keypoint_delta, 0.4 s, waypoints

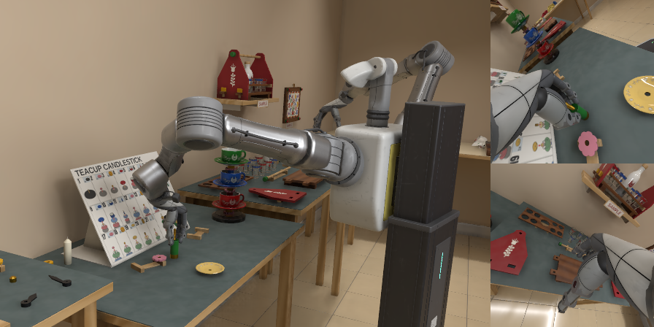R 364 238 2114, 0 100 0, -76 0 65, 104, tips 9 -10 133, 25 112 135, 7 113 135, -11 113 131. L -187 509 1423, 0 100 0, -43 0 -90, 16, tips 16 -33 134, 26 -65 135, 6 -66 136, -11 -44 63. Base. Camera 570, 1 19 98, 100 -5 0

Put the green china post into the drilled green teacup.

R500500500501500500501500500 L501444533510500512489500489t502474491i497512495m500512494r500498497 B500500500
